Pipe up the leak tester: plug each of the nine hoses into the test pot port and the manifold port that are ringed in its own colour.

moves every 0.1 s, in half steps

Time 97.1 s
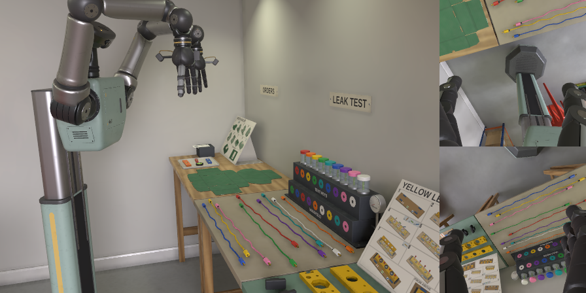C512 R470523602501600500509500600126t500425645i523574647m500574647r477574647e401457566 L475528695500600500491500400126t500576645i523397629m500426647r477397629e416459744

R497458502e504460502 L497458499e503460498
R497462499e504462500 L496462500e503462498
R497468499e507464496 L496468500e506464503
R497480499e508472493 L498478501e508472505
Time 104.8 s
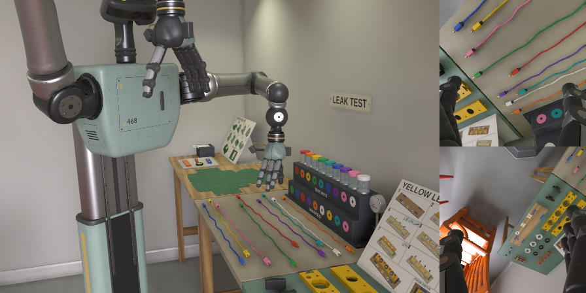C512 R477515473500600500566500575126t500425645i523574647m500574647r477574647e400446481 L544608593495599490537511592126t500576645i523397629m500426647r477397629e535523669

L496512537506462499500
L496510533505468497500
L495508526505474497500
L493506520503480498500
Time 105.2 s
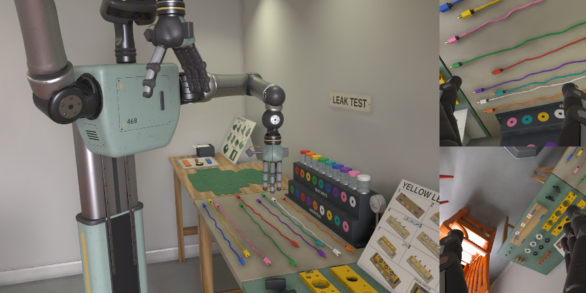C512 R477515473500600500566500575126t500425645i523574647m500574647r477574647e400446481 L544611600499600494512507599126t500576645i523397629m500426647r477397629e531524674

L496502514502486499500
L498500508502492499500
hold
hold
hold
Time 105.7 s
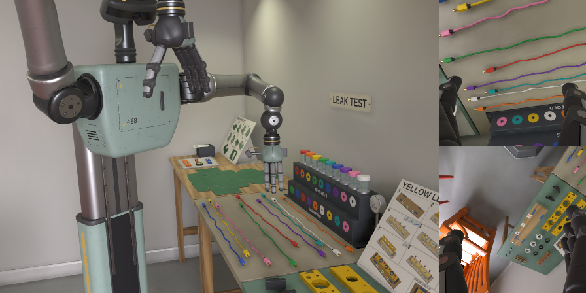C512 R477515473500600500566500575126t500425645i523574647m500574647r477574647e400446481 L544612602500600495506505600126t500576645i523397629m500426647r477397629e530524675

L496498500
L498502497500504500500t500497500m500503500
L506508490500508500500t500493500m500507500
L513514483500518500500t500491500m500510500
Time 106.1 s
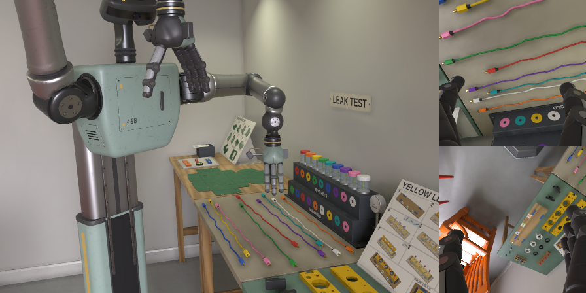C512 R477515473500600500566500575126t500425645i523574647m500574647r477574647e400446481 L545613601499600495510505599122t500571645i523397629m500431647r477397629e531524674

L519522473500528500500t500490500m500510500
L524528465500536500500t500490500m500510500
L529534459500544500500t500492500m500510500
L533538457499550498500t500493500m500511500e538512447
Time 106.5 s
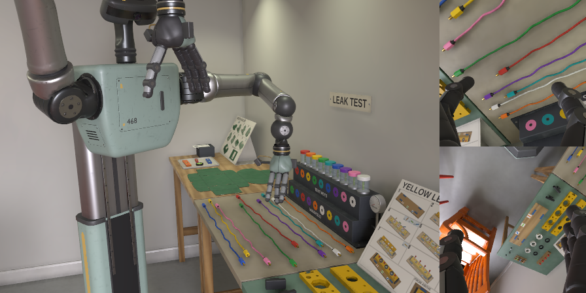C512 R477515473500600500566500575126t500425645i523574647m500574647r477574647e400446481 L551620593497600495539505592099t500560646i523397629m500444647r477397629e539524665

L535540456499552498500t500494500m500511500e536518446
L533542457500552500500t500494499m500511499
L528546460500550500500t500493499m500511494
L524552465499552498500t500492499m500511490
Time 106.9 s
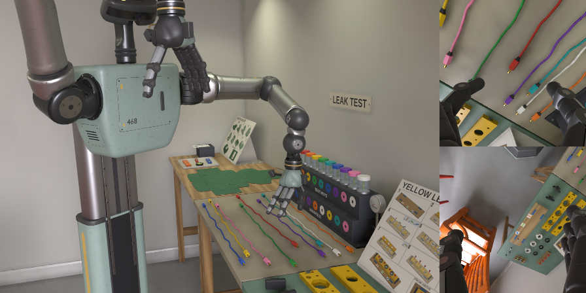C512 R477515473500600500566500575126t500425645i523574647m500574647r477574647e400446482 L559631584495600497572505570077t500553645i523397629m500458644r477397629e547528653

L519556473499550498500t500492500m500511487
L512558481499548498500t500491497m500510489
L505554492499542498500t500491494m500510493
L501544497499532498500t500491491m500510497
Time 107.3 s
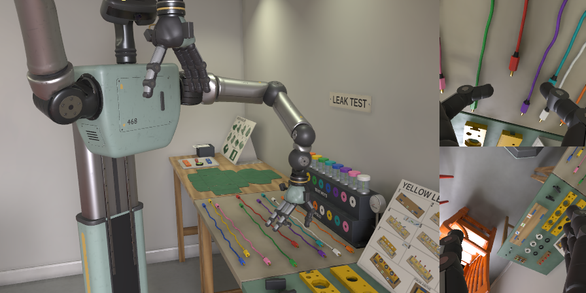C512 R477515473500600500566500575126t500425645i523574647m500574647r477574647e400446482 L562644581495600498591505541054t500543642i523397629m500471631r477397629e551533644

L499534498499524498500t500491488m500510499
L497520499499514498500t500490489m500505500
L497506499500506500500t500490492m500505500
Lt500492496m500505500
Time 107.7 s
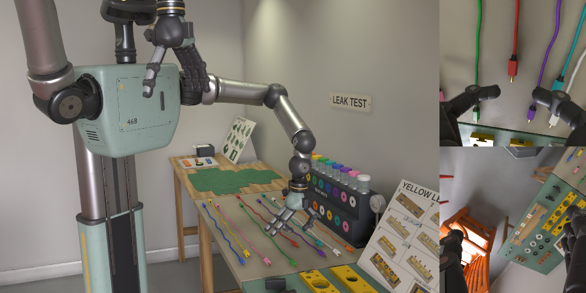C512 R477515473500600500566500575126t500425645i523574647m500574647r477574647e400446482 L562648581495600499594505532034t500531629i523397629m500479631r477397629e551535642

L498498501t500493499
Lt500494501
Lt500493501
Lt500495500
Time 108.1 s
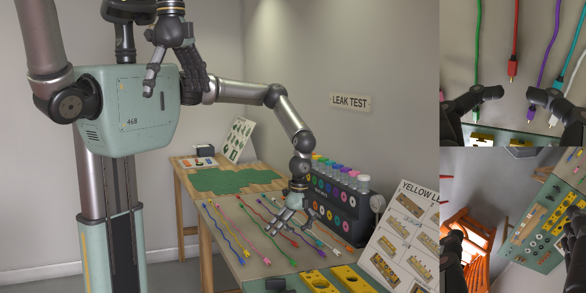C512 R477515473500600500566500575126t500425645i523574647m500574647r477574647e400446482 L562648581495600499594505533024t500524629i523397629m500482631r477397629e551535642

Lt500496500
L496502500t500501500
L492510507t500498499i500501501m500505498r500501501
L490522511t500499500i500501500m500500499r500501500e500500500
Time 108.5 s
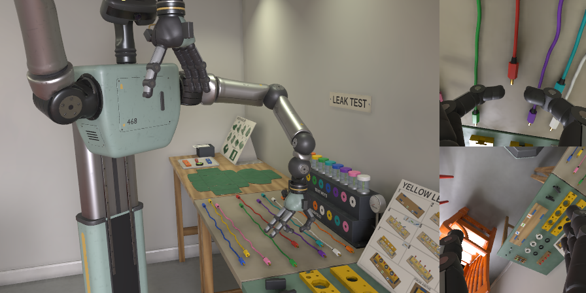C512 R477515473500600500566500575126t500425645i523574647m500574647r477574647e400446482 L561650582495600499594505533020t500522629i523397629m500484630r477397629e551536642

L487532517t500498499m500501499
L485538518499500498500t500498500i500499499m500498501r500499499
L483542522t500498500i500496496r500496496
L487536517i500496496r500496496
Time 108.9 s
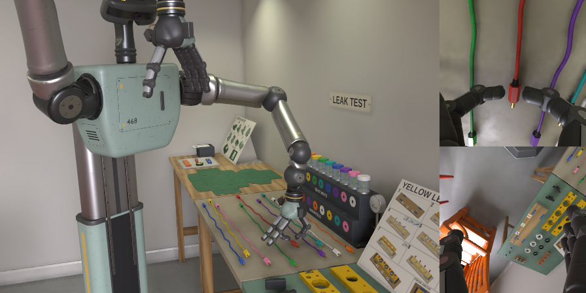C512 R477515473500600500566500575126t500425645i523574647m500574647r477574647e400446482 L558659586495600498594505533019t500520629i523400631m500483630r477400631e550538642

L493528509i500496497r500496497
L497518502t500497500i500498498m500503500r500498498
L497510499t500495500m500505500
L497506499500502500500i500499499r500499499
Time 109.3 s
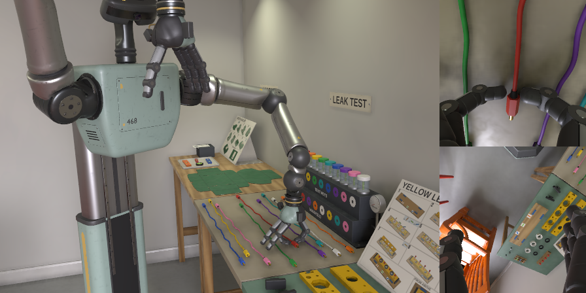C512 R477515473500600500566500575126t500425645i523574647m500574647r477574647e400446481 L559662587496600498594505533013t500517628i523398630m500486631r477398630e550540642

L495506499m500505500
L493506500t500497501m500505500
L493506500t500503501m500501500
L493508500t500498499i500502502m500506496r500502502
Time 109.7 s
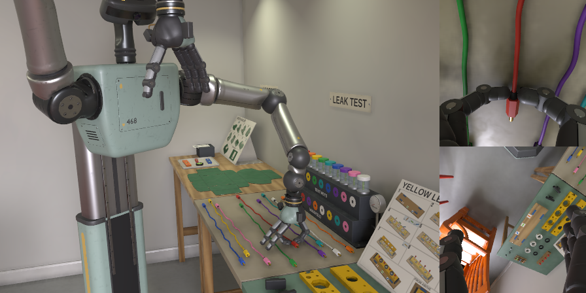C512 R477515473500600500566500575126t500425645i523574647m500574647r477574647e400446481 L558662586496600498595504532008t500515627i523397629m500490630r477397629e550540642

Lt500494496i500506505m500513491r500506505
L496504500t500489495m500518488
L496492500t500489496i500506505m500517490r500506505
L496478500i500506505r500506505
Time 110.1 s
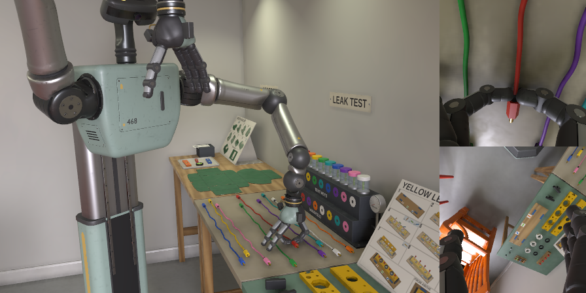C512 R477515473500600500566500575126t500425645i523574647m500574647r477574647e400446482 L558662586495600498595505532001t500513626i523403634m500494628r477403634e550540642

L496466500t500489496i500506505m500517490r500506505
L496456500i500507505m500518488r500507505
L498450501t500488494
L499452498
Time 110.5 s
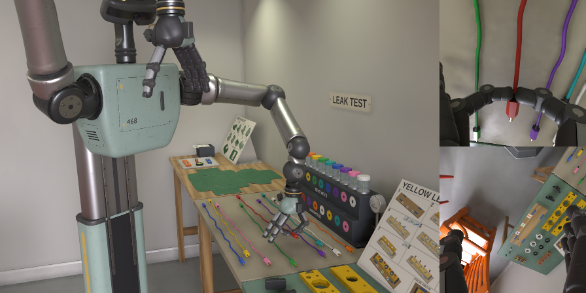C512 R477515473500600500566500575126t500425645i523574647m500574647r477574647e400446482 L558653587495600498595505532001t500512627i523411640m500493629r477411640e549537645

L497458499i500503502m500519487r500503502
L497470499
L498486501
hold
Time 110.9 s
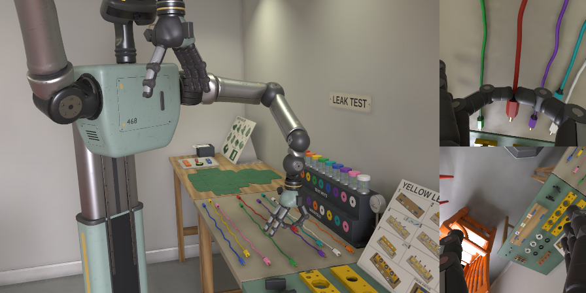C512 R477515473500600500566500575126t500425645i523574647m500574647r477574647e400446482 L558648587495600498595505532001t500512627i523413641m500493629r477413641e549534648

hold
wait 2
L496498500
L495496499
hold
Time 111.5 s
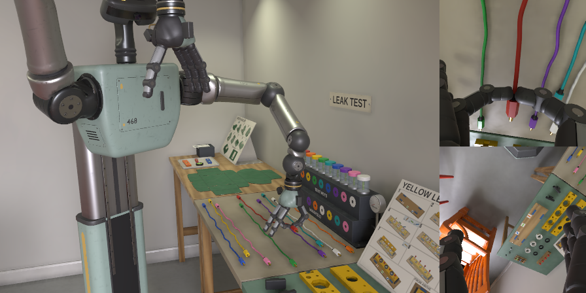C512 R477515473500600500566500575126t500425645i523574647m500574647r477574647e400446482 L558648586495600498595505532001t500512627i523413641m500493629r477413641e549534647

hold
hold
L499482503500498500500
L501464506500492500500
L503440510500482500500
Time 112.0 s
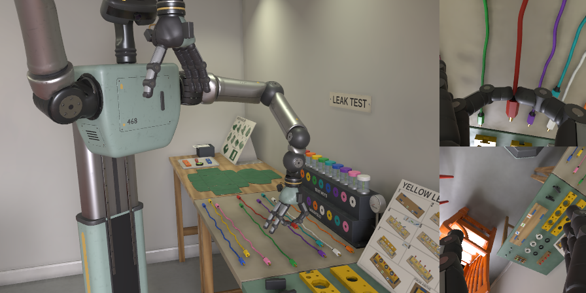C512 R477515473500600500566500575126t500425645i523574647m500574647r477574647e400446482 L558644587495600498594505534001t500512627i523413641m500493629r477413641e548533649

L507418517498474501500
L510400529498462501500
L511394547499452503500
L511410575499450503500
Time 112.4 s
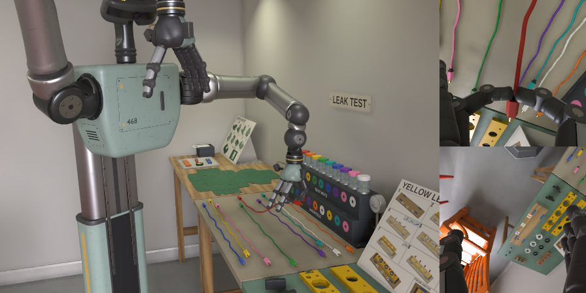C512 R477515473500600500566500575126t500425645i523574647m500574647r477574647e400446482 L561624593495600495580507559001t500512627i523413641m500493629r477413641e542526661

L511436598498450501500
L510464615498448501500
L508488623498448501500e418498574
L504504625498448501500
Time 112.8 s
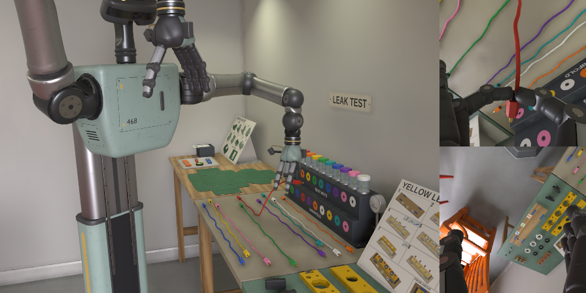C512 R477515473500600500566500575126t500425645i523574647m500574647r477574647e400447482 L563615617497600492552508585001t500512627i523413641m500493629r477413641e525524680

L502516625497448502500
L501528620498450501500
L500538618500450500500
L496550611499450498500
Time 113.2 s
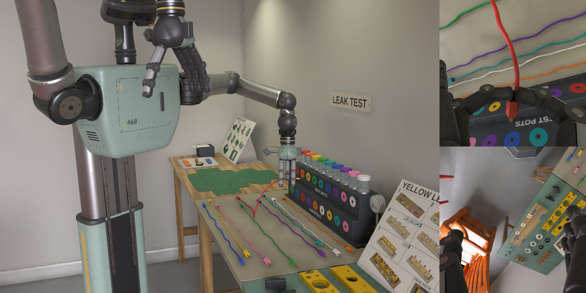C512 R477515473500600500566500575126t500425645i523574647m500574647r477574647e400447482 L564621644499599489515511598001t500512627i523413641m500493629r477413641e508522690

L493562606496450498500
Re503498501 L496572600497458499500e474510511
L501576585499468498500e497518502
R497500499 L509580562501480497500e521518492
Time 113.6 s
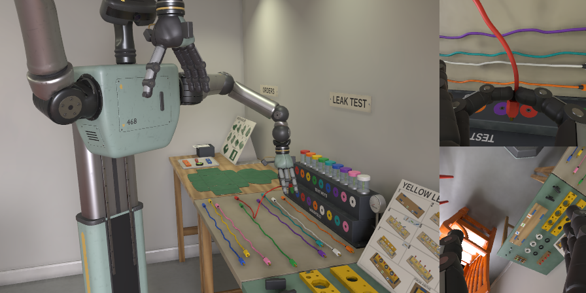C512 R477515473500600500566500575126t500425645i523574647m500574647r477574647e400447482 L564637666504599488483513598001t500512627i523413641m500493629r477413641e502524692

L516576535e543518482
L516558516e544518481
L512538505
L503516501
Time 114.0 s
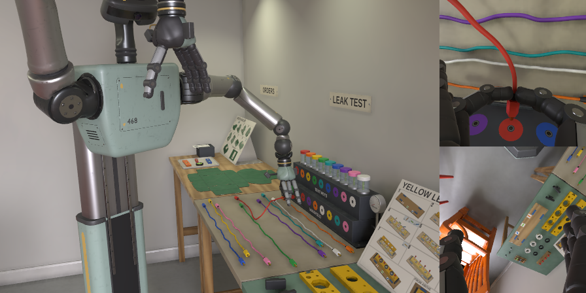C512 R477515473500600500566500575126t500425645i523574647m500574647r477574647e400446481 L567651671504599488480512597001t500512627i523413641m500493629r477413641e510527689

L497502499
hold
hold
L508496502
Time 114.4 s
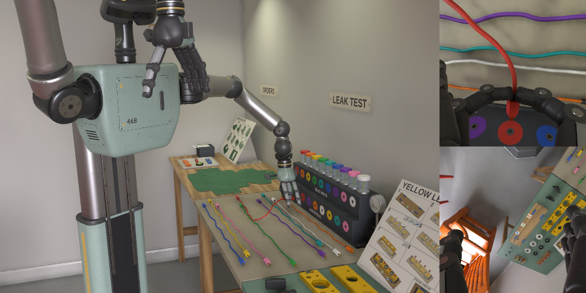C512 R477515473501600500566500575126t500425645i523574647m500574647r477574647e400446481 L567651671505599488480512597001t500512627i523413641m500493629r477413641e510527689

L518496503
L521496504e527492486
L518496503
L513496502
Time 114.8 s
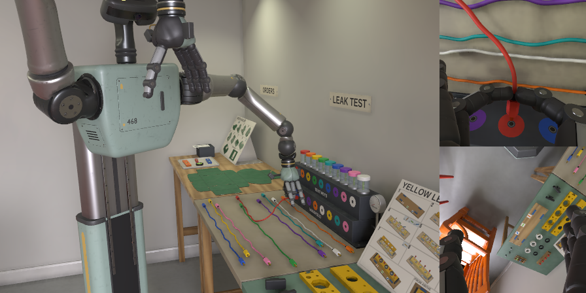C512 R477515473500600500566500575126t500425645i523574647m500574647r477574647e400446482 L572651672505599489480512597001t500512627i523413641m500493629r477413641e515526686

L511496503
L506500503
L505502501
L507502500e519494489
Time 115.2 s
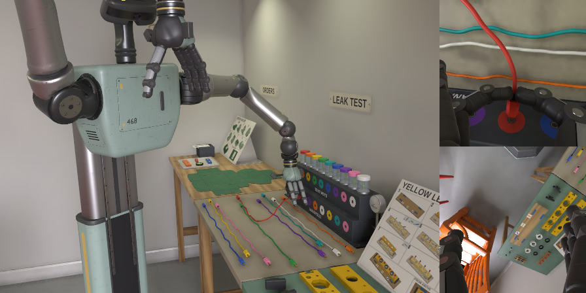C512 R477515473500600500566500575126t500425645i523574647m500574647r477574647e400446482 L574651673505599488480512597001t500512627i523413641m500493629r477413641e517526685

L508500498501500497500
L510498497
L514496496500500496500
L521494499
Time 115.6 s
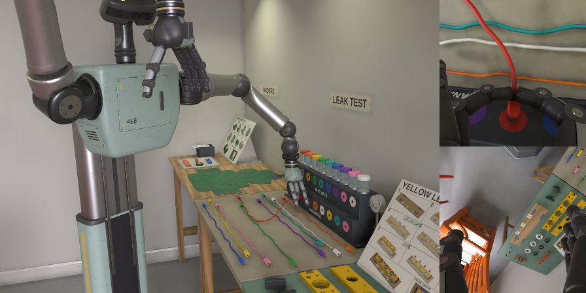C512 R477515473500600500566500575126t500425645i523574647m500574647r477574647e400446482 L575652673506599489480512597001t500512627i523413641m500493629r477413641e519525684

L526492501
L527494503
L533494504
L536496502
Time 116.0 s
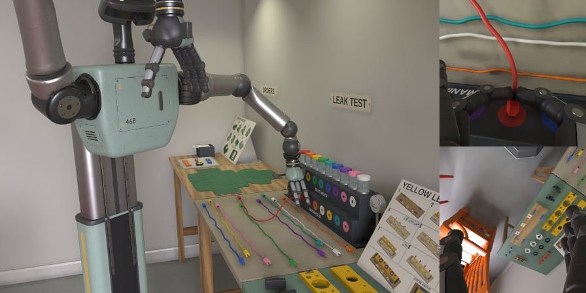C512 R476515473501600500566500575126t500425645i523574647m500574647r477574647e400446482 L577651674505599489480512597001t500512627i523413641m500493630r477413641e520526683

L541496499500502496500
L538496498
L540494497
L543492498
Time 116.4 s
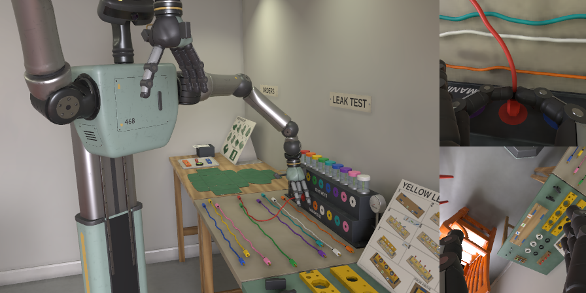C512 R476515473501600500566500575126t500425645i523574647m500574647r477574647e400446482 L578651674505599489480511597001t500512627i523413641m500493630r477413641e522526682

L539490500
L528494497
L514498496t500487492m500520485e503492501
L504500495
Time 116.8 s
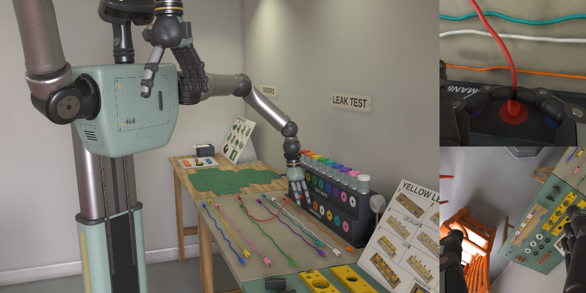C512 R476515473501600500566500575126t500425645i523574647m500574647r477574647e400446482 L578651673507599489480512597001t500512628i523413641m500493630r477413641e521525682

L499500494
L499498494
hold
L500498496
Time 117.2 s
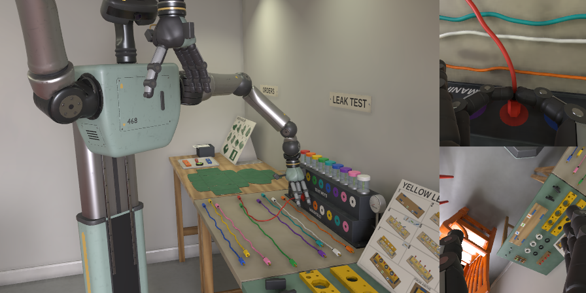C512 R477515473500600500566500575126t500425645i523574647m500574647r477574647e400446482 L578651673507599489480512597001t500512628i523413641m500494630r477413641e520524683

hold
Lt500487493m500520486
L501498497500500500500t500492495i500496497m500513491r500496497
L499498498t500500499i500493495m500500497r500493495
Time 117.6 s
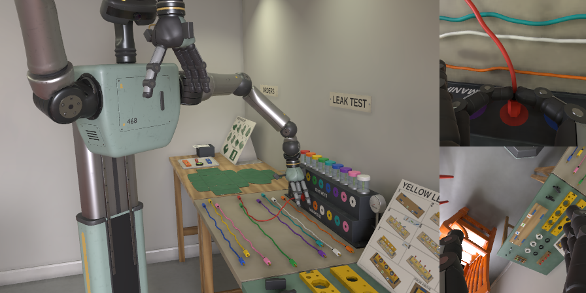C512 R477515473500600500566500575126t500425645i523574647m500574647r477574647e400446481 L578651673507599489480512597001t500512628i523413641m500493630r477413641e520524683

L499496498t500506501i500486489m500490500r500486489
L499494498t500507502i500487490m500489501r500487490
L497480499t500507502m500489502
L496462500t500506501m500495501
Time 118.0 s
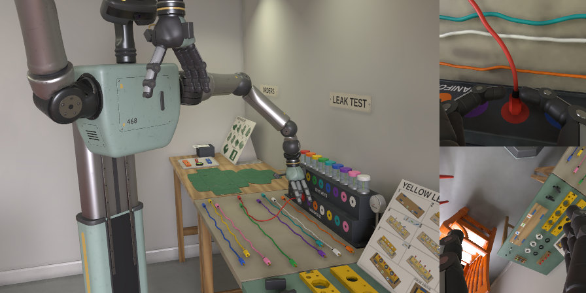C512 R477515473500600500566500575126t500425645i523574647m500574647r477574647e400446481 L578650673507599489480512597017t500518629i523399630m500484630r477399630e519524684

L492438498t500503500
L489422490500504500500t500501500
L484426456501518502500t500499500
L478444415501532502500
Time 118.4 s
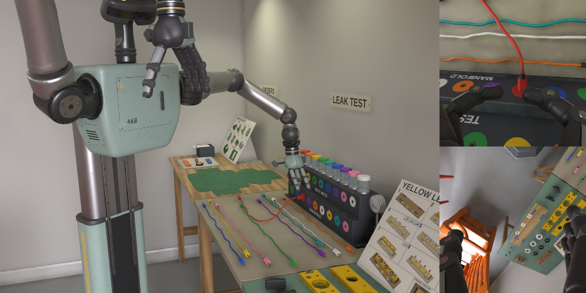C512 R477515473500600500566500575126t500425645i523574647m500574647r477574647e400446481 L576635669506599489486512598021t500521629i523397629m500482630r477397629e512520688

L477468390501542502500e512506493
L477488379502546503500
L480496375503548501500
L482498376503548501500
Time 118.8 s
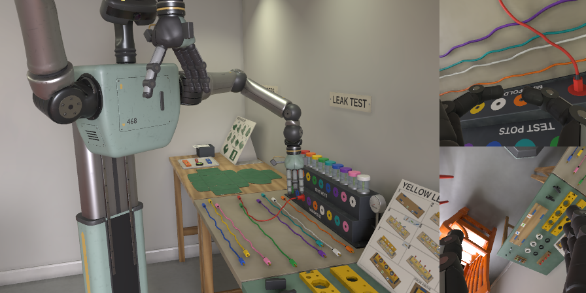C512 R477515473500600500566500575126t500425645i523574647m500574647r477574647e400446482 L572631643502599489520510597020t500520629i523397629m500482630r477397629e517521685

L489496372503550501500
L496496372503550501500
L504498372503550501500
L509498374503548501500
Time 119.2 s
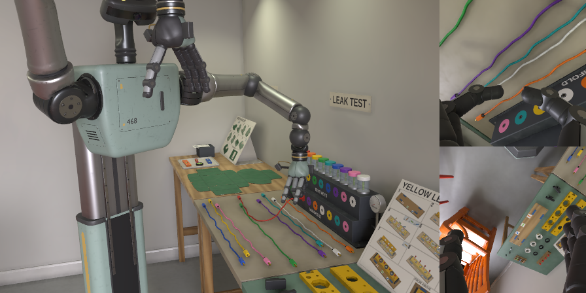C512 R477515473500600500566500575126t500425645i523574647m500574647r477574647e400446482 L571631615497600492555508583020t500520629i523397629m500482630r477397629e533526672

L514498374502548499500
L517500376502548499500e572516395
L521500374502548499500e566514384
L523498373502550499500
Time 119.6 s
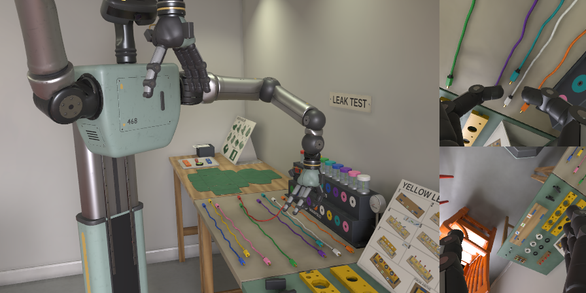C512 R477515473500600500566500575126t500425645i523574647m500574647r477574647e400446482 L576631587495600495582507557020t500520629i523397629m500482630r477397629e548530650

L517510379502548499500
L519522387501544497500
L512546421501530497500
L504566456501518497500
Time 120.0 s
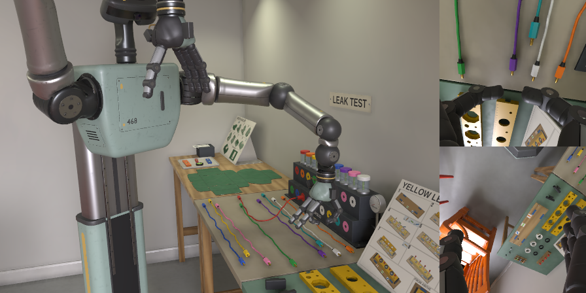C512 R477515472500600500566500575126t500425645i523574647m500574647r477574647e400446482 L580637563494600498596506529020t500520629i523397629m500482630r477397629e556535625

L501560483
L499540498
L497520502
L497506502500500500500
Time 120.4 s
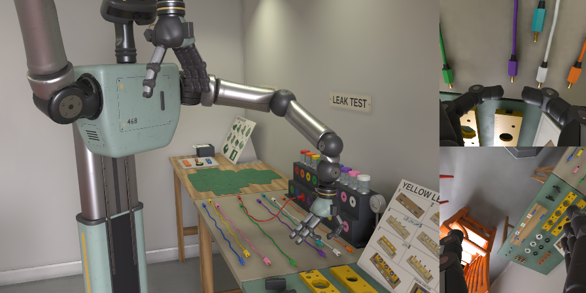C512 R477515473500600500566500575126t500425645i523574647m500574647r477574647e399446482 L581648561495600499596505526020t500520629i523397629m500482630r477397629e555540620

hold
hold
L496506505
L493516511499498498500
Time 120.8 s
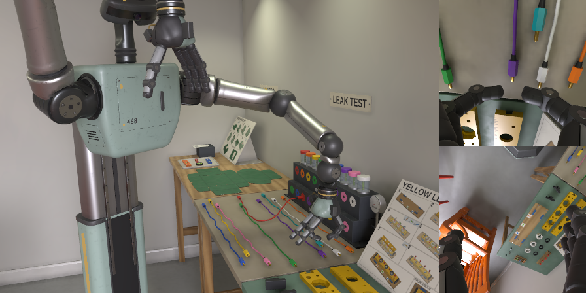C512 R477515473500600500566500575126t500425645i523574647m500574647r477574647e400446482 L581648562495600499597506525020t500520629i523397629m500482630r477397629e555540620

L489530516499496498500
L488538519500496500500
L487540522500496500500
L485540518
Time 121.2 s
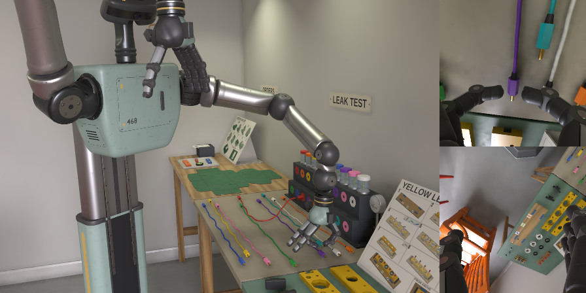C512 R477515473500600500566500575126t500425645i523574647m500574647r477574647e400446482 L578656565495600498596505528020t500520629i523397629m500482630r477397629e554544622

L491532512
L497520502t500499500m500502500e500506488
L497512499t500495500m500505500
L497506499
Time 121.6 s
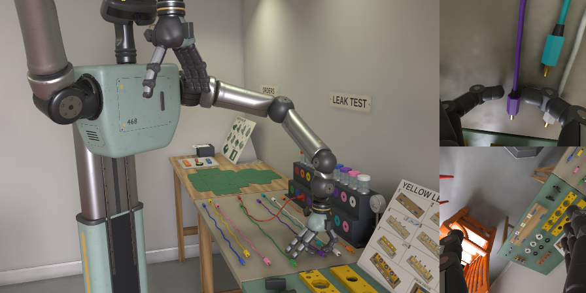C512 R477515473500600500566500575126t500425645i523574647m500574647r477574647e400446482 L578662567495600498596505529017t500518628i523397629m500483630r477397629e554546621

L496504500m500505500
L496504500500500500500t500497501m500505500
L496506500m500505500
Lt500501500m500503498
